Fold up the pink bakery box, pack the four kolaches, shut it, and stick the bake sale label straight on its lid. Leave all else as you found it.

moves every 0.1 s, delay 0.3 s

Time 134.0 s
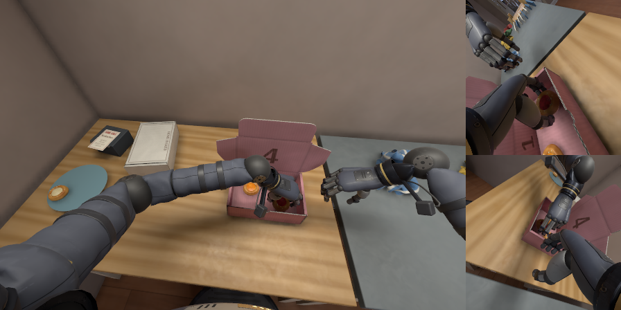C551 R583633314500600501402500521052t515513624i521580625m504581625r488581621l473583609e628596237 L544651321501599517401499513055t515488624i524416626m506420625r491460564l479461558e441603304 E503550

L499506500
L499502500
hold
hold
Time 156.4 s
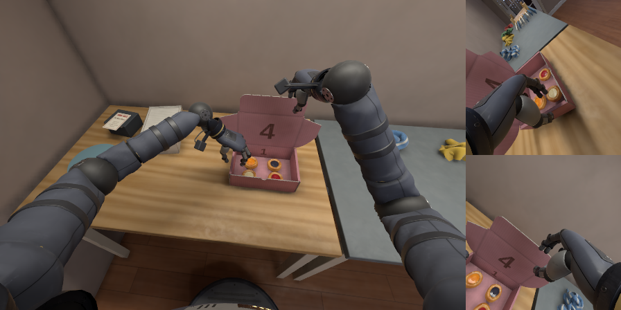C551 R547579368502594535502465594037t515520625i523572625m506573625r490540566l478539560e594598290 L504637357500600502401500513042t515482625i524425626m506425625r490460566l478461560e423591308 E503550

R486508520 L498501507
R492506512 L499500504
R496503505
R498502502
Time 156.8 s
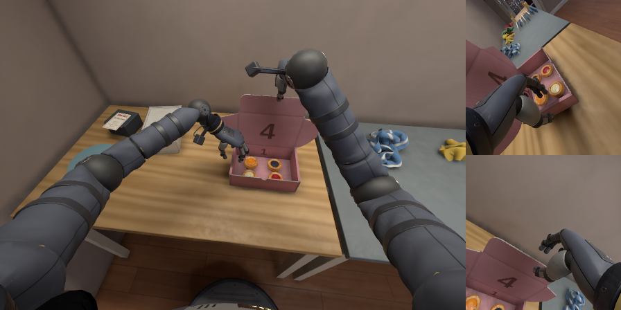C551 R539579379505593536512463592037t515520625i523572625m506573625r490540566l478539560e582594299 L502638361500600500401500513042t515482625i524425626m506425625r490460566l478461560e426590309 E503550

L500500500
hold
hold
R500504499t500507500i500495500m500495500 L500504500t500493500i500508500m500507500
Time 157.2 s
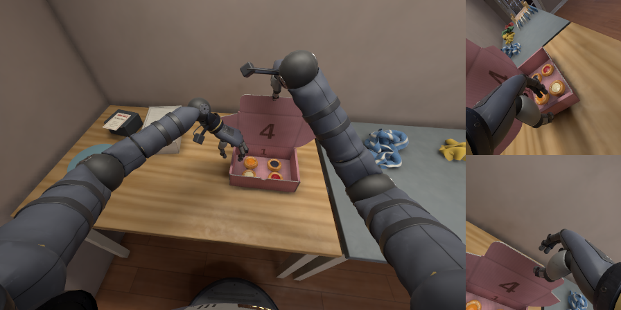C551 R536581383505593537512463592037t515520625i523572625m506573625r490540566l478539560e579594300 L502638362500600500401500513042t515482625i524425626m506425625r490460566l478461560e426590310 E503550

R500509498 L500509499499501500500t500488500i500513500m500512500
R500515497501500500500i500495500m500494500 L500516499t500488500i500513500m500512500
R500519497t500506500i500495500m500494500 L500520499t500488500i499510500m500512500
R501521497t499505500i500495500m500495500 L500520498t500496500i499507500m500506500
R500518497t499505500i500495500m500494500 L501517499t500496500m500504500
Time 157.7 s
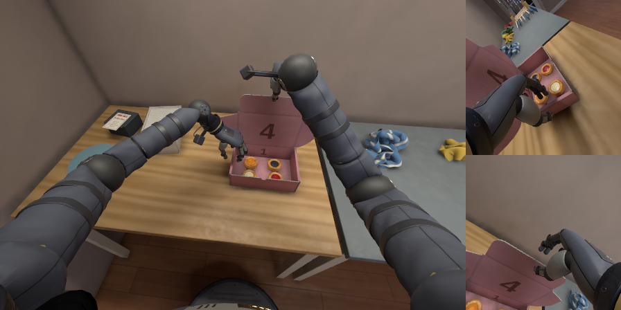C551 R536582383504593537512463592032t515524625i523570625m506571626r490540566l478539560e579595299 L502639362500600500401500513035t515479625i524429626m506429626r490460566l478461560e427591310 E503550

R500513498t500506500i500495500m500494500 L501513499t500498499i500503499m500502499l500500499e501502499
R500507499t500506500i500495500m500494500 L500508499t500492497i500504498m500504498r500500498l500500498
R500503499t500506500i500495500m500494500 Lt501490497i499506498m500506498r500500497l501500497
Rt500506500i500494500m500494500 Lt501488497i499507498m499506498r500500497
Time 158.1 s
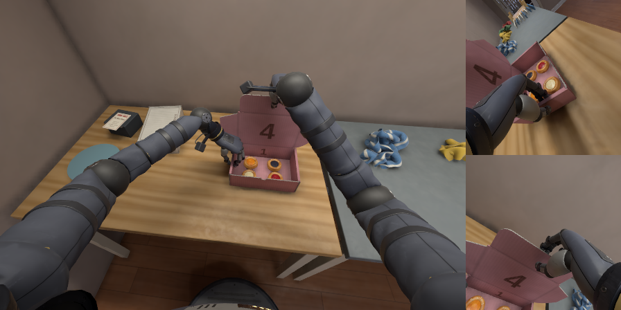C551 R536591381504593537512462592017t515531625i523563626m506563626r490540566l478539560e581601295 L502648362500600499401500514010t515467625i523442626m506442626r490460566l478461560e429594308 E503550

Rt500506500i500494500m500494500 Lt501484495i498508497m499508497r500500497l501499497
Rt500505499i500494499m500498499 Lt501485495r500500497
Rt501510496i499496498m500495497r500500499l501500499 Lt501488496i499506498m500506497r500500497l500500498
Rt503525489i498490495m499489493r500500497l501500498 Lt501491497i500505499m500504498r500500497l500500498
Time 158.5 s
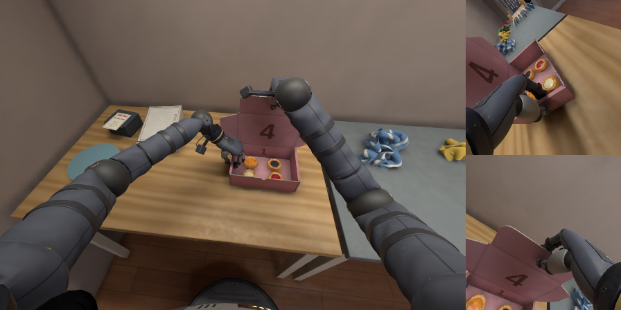C551 R536593381504593538512462592003t515538625i523557626m506556626r490540566l478539560e581602294 L502649361500600499401500514005t515464624i523444625m506444625r490460564l479461557e429594308 E503550

Rt505537480i496484492m499483490l501500497 Lt501492498i500504499l500500498
Rt505538478i496482491m498482489r500500497 Lt501494498m500503499r500499497l500499498
Rt505537479r500500497l500500498 Lt500495499i499503499l500499498
Ri497481491m499481489r500500497l500500498 Lt500496499m500502499r499499499
